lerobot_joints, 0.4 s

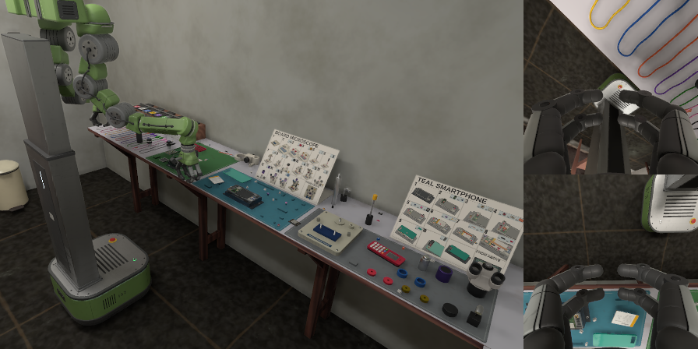R joints 63 -23 60 57 142 116 -12, 250 -526 99, 0 0 -100, -1 100 0, 18, tips 18 -17 131, 18 17 131, -18 17 130, -18 -17 130. L joints 42 -25 57 63 134 128 -135, 317 412 91, -10 -9 -99, 68 -74 -1, 20, tips 19 18 131, 18 -18 131, -18 -18 131, -18 18 131. Torso joints 847. Base. Camera -571 -1587 807, 70 55 -45, 64 -76 7
{"right_j1.pos": 62.9, "right_j2.pos": -23.4, "right_j3.pos": 60.3, "right_j4.pos": 57.3, "right_j5.pos": 141.7, "right_j6.pos": 115.6, "right_j7.pos": -11.8, "right_grip.pos": 14, "right_thumb_x.pos": 18.4, "right_thumb_y.pos": -16.9, "right_thumb_z.pos": 130.6, "right_index_x.pos": 18.4, "right_index_y.pos": 16.7, "right_index_z.pos": 130.6, "right_middle_x.pos": -18.4, "right_middle_y.pos": 16.8, "right_middle_z.pos": 130.5, "right_ring_x.pos": -18.4, "right_ring_y.pos": -16.8, "right_ring_z.pos": 130.5, "left_j1.pos": 42.1, "left_j2.pos": -25.3, "left_j3.pos": 56.6, "left_j4.pos": 62.7, "left_j5.pos": 134.4, "left_j6.pos": 127.5, "left_j7.pos": -135.0, "left_grip.pos": 16, "left_thumb_x.pos": 18.5, "left_thumb_y.pos": 17.8, "left_thumb_z.pos": 130.8, "left_index_x.pos": 18.4, "left_index_y.pos": -17.9, "left_index_z.pos": 130.7, "left_middle_x.pos": -18.4, "left_middle_y.pos": -18.3, "left_middle_z.pos": 130.7, "left_ring_x.pos": -18.4, "left_ring_y.pos": 18.0, "left_ring_z.pos": 130.6, "t1.pos": 847.5, "forward.pos": 0.0, "left.pos": 0.0, "turn_left.pos": 0.0}

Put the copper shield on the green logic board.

{"right_j1.pos": 63.0, "right_j2.pos": -23.4, "right_j3.pos": 60.3, "right_j4.pos": 57.3, "right_j5.pos": 141.7, "right_j6.pos": 115.6, "right_j7.pos": -11.8, "right_grip.pos": 14, "right_thumb_x.pos": 18.4, "right_thumb_y.pos": -16.5, "right_thumb_z.pos": 130.4, "right_index_x.pos": 18.4, "right_index_y.pos": 16.4, "right_index_z.pos": 130.2, "right_middle_x.pos": -18.4, "right_middle_y.pos": 16.9, "right_middle_z.pos": 130.4, "right_ring_x.pos": -18.4, "right_ring_y.pos": -16.9, "right_ring_z.pos": 130.4, "left_j1.pos": 27.6, "left_j2.pos": -23.6, "left_j3.pos": 58.5, "left_j4.pos": 56.6, "left_j5.pos": 132.3, "left_j6.pos": 125.7, "left_j7.pos": -155.7, "left_grip.pos": 16, "left_thumb_x.pos": 18.5, "left_thumb_y.pos": 17.7, "left_thumb_z.pos": 131.3, "left_index_x.pos": 18.4, "left_index_y.pos": -17.1, "left_index_z.pos": 130.2, "left_middle_x.pos": -18.4, "left_middle_y.pos": -18.4, "left_middle_z.pos": 130.6, "left_ring_x.pos": -18.4, "left_ring_y.pos": 18.1, "left_ring_z.pos": 130.5, "t1.pos": 847.5, "forward.pos": 0.1, "left.pos": -0.1, "turn_left.pos": 0.0}
